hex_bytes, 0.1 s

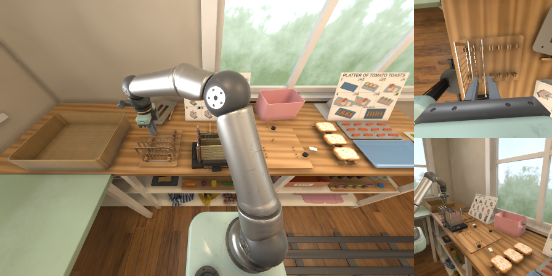R -254 482 448, 0 100 -1, -2 1 100, 20. Base. Camera 1481, 0 77 64, 100 0 0

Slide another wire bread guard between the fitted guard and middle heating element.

80D8078478017FD80FD20800800800
